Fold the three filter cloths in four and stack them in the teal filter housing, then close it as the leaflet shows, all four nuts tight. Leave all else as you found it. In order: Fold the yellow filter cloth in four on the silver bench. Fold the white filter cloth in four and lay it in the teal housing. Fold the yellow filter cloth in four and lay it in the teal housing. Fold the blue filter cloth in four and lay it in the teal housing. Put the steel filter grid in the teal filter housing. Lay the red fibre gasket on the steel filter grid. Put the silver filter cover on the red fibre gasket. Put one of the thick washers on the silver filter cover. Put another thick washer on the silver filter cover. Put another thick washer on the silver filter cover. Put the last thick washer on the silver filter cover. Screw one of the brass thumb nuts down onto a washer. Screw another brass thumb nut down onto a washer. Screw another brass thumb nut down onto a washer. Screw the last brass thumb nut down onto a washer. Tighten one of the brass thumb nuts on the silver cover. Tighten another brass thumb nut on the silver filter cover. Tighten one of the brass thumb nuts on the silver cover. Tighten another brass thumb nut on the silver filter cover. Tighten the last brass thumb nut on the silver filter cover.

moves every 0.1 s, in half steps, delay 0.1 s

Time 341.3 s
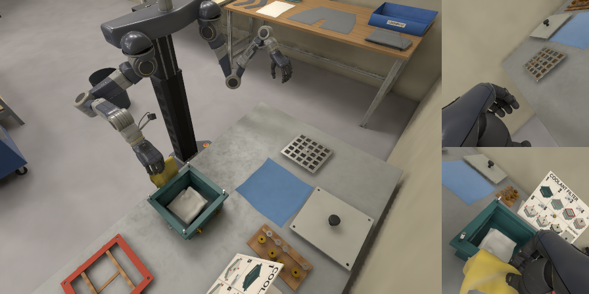C550 R429689383505600495572493431000t514536624i522550626m504551626r487547622l473549609e347655451 L570680517508599489441514580055t515488624i521419626m504419626r487418622l472415609e510695544

R519522483
R525520479502500500500
R527518477
R525518477
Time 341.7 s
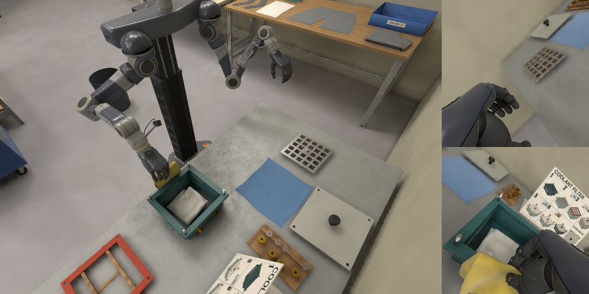C550 R434694379504600496572494431000t514536624i522550626m504551626r487547622l473549609e351657446 L570680517508599489441514580055t515488624i521419626m504419626r487418622l472415609e510695544

R523520479500500502500
R521520481
R521520481500500502500
R521520483502500502500e521496471
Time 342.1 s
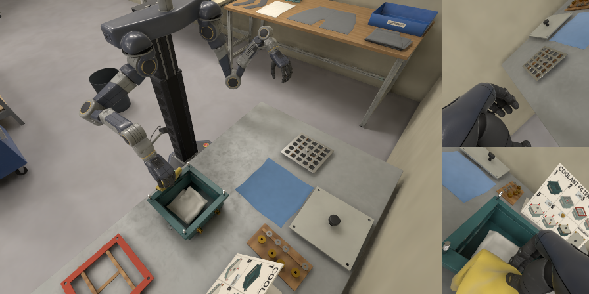C550 R438698374503600497572495431000t514536624i522550626m504551626r487547622l473549609e356658440 L570680517508599489441514580055t515488624i521419626m504419626r487418622l472415609e510695544

R521520483502500504500
R521520481502502504500
R521522481502500502500
R521522481502500502500
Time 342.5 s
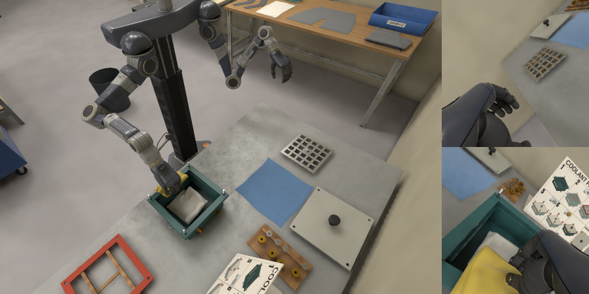C550 R444704369500600499572499431000t514536624i522550626m504551626r487547622l473549609e360658434 L570680517508599489441514580055t515488624i521419626m504419626r487418622l472415609e510695544

R521522483502500504500
R519522483
R519522483502500502500
R519522483502500502500
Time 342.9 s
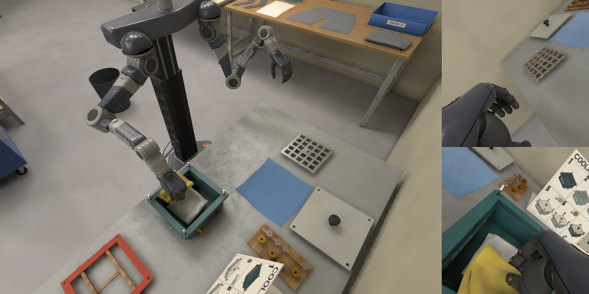C550 R448708365499600501572502431000t514536624i522550626m504551626r487547622l473549609e366659429 L570680517508599489441514580055t515488624i521419626m504419626r487418622l472415609e510695544

R521522483502500502500
R521522481502500502500
R521520481502500504500
R521520481e531494477
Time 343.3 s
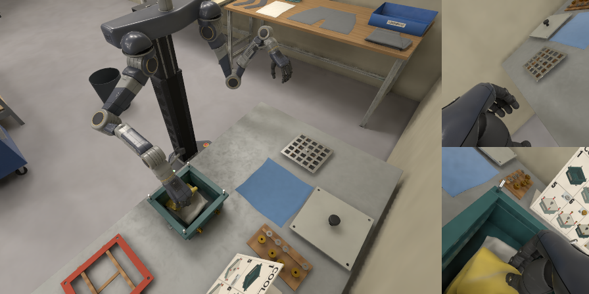C550 R453714360497600504572505431000t514536624i522550626m504551626r487547622l473549609e373660425 L570680517508599489441514580055t515488624i521419626m504419626r487418622l472415609e510695544

R521518481500500502500
R519516483502500502500
R517514485
R514510487500502502500
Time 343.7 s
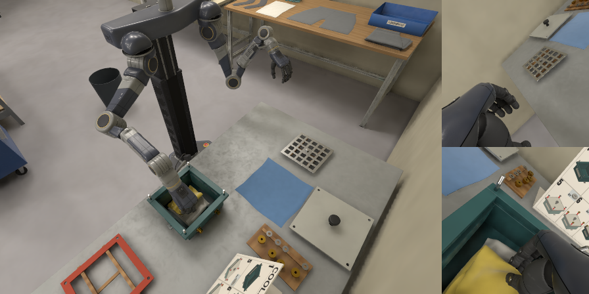C550 R457719356495600506572508431000t514536624i522550626m504551626r487547622l473549609e379659420 L570680517508599489441514580055t515488624i521419626m504419626r487418622l472415609e510695544

R510508494
R506502498
hold
hold
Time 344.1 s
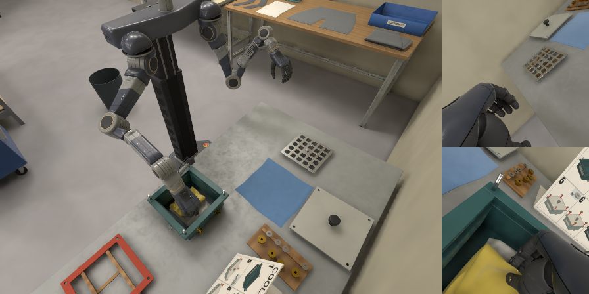C550 R459720354494600506572508431000t514536624i522550626m504551626r487547622l473549609e383659419 L570680517508599489441514580055t515488624i521419626m504419626r487418622l472415609e510695544

hold
hold
hold
R500500504
hold
R500498504
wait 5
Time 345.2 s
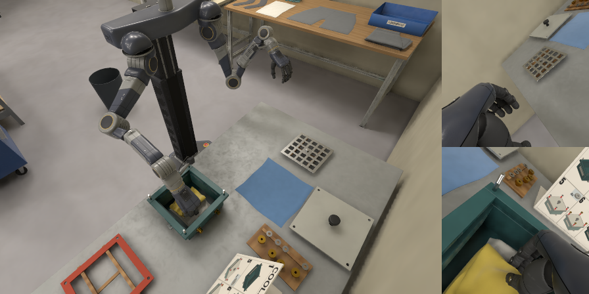C550 R459720355494600506572508431000t514536624i522550626m504551626r487547622l473549609e383659419 L570680517508599489441514580055t515488624i521419626m504419626r487418622l472415609e510695544

hold
R500496502t503522492l499501500
R502492500498500498500t502514495i499496498m500500498r500506500l499506500
R502488500494500492500t501500499i499509500m500510499r500511500l498512501
R500484502490500488500t501492500i500515500m500513500r500514500l500519501
R498482504492500490500t501490501i500515499m501513500r501509499l501513500
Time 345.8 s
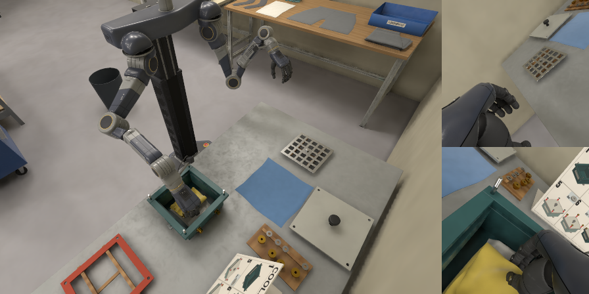C550 R460719354497600503572504431004t515537623i521555626m504556625r487555622l471557610e382660419 L570680517508599489441514580055t515488624i521419626m504419626r487418622l472415609e510695544

R498480504494500494500i500510500r500509500l501506499
R498480502496500496500i500503500m500503500l501502499
R500480502i500499500
R498482502498500498500m500499500
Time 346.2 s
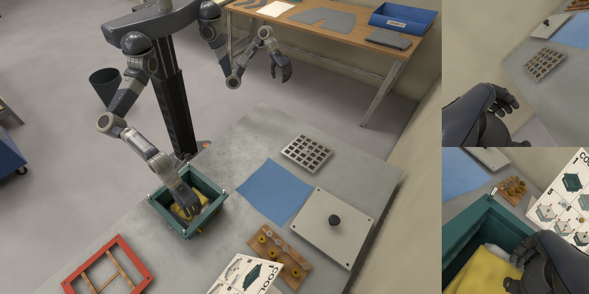C550 R460715354502600498572497431024t515528625i521567625m504567625r487566622l473567609e379661422 L570680517508599489441514580055t515488624i521419626m504419626r487418622l472415609e510695544

R498482502e496488496
R500486502t500501500
R500490502
R500494504
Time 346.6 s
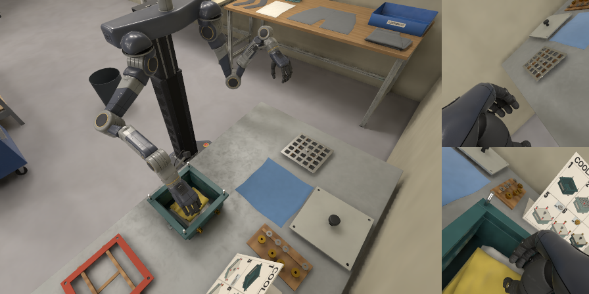C550 R460712354503600498572496431023t515528625i521566625m504566625r487566622l473568609e378659421 L570680517508599489441514580055t515488624i521419626m504419626r487418622l472415609e510695544

hold
hold
R498486502
R498472504498498498500
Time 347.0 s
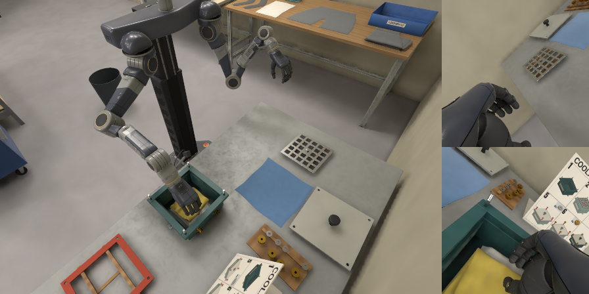C550 R460711354502600498572497431023t515528625i521566625m504566625r487566622l473568609e378659421 L570680517508599489441514580055t515488624i521419626m504419626r487418622l472415609e510695544

R496458506498496498500
R496450508498494498500
R494442512500490498500
R493436516500488500500e484470495
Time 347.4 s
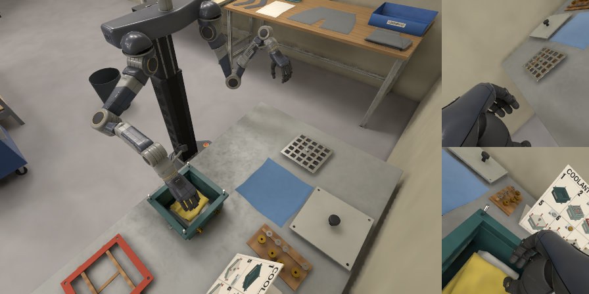C550 R459702355504600496574494433023t515528625i521566625m504566625r487566622l473568609e376657421 L570680517508599489441514580055t515488624i521419626m504419626r487418622l472415609e510695544

R491436522500486500500e482468497
R489438528500482500500e482474501
R489444530500480500500e484480503
R489452532500482500500e486484503
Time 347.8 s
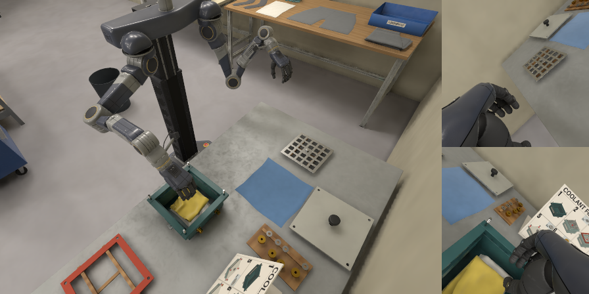C550 R457688360504600496582494443023t515528625i521566625m504566625r487566622l473568609e371651421 L570680517508599489441514580055t515488624i521419626m504419626r487418622l472415609e510695544

R491464528500486500500e488486502
R495474520502488500500
R496486512
R498494504500498500500
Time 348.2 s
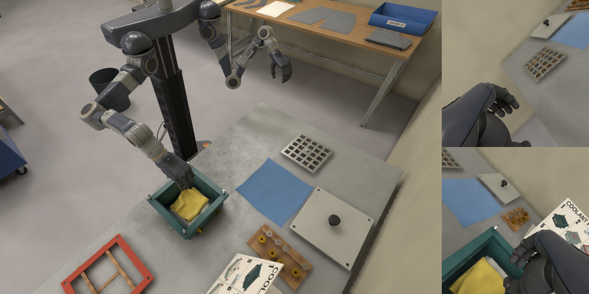C550 R456681365505600497587494452023t515528625i521566625m504566625r487566622l473568609e368648422 L570680517508599489441514580055t515488624i521419626m504419626r487418622l472415609e510695544

hold
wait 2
B504494500
B512484500
B521472501
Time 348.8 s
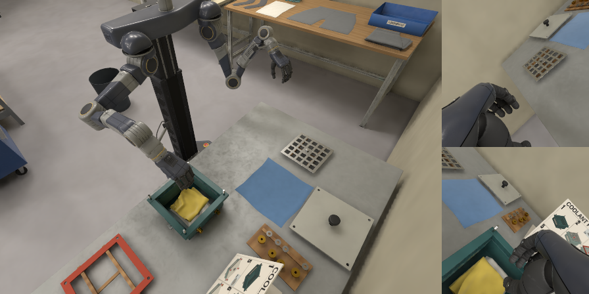C550 R456681365505600497587495452023t515528625i521566625m504566625r487566622l473568609e368648421 L570680517508599489441514580055t515488624i521419626m504419626r487418622l472415609e510695543

B527463501
B532456500
B535452500
B536451501
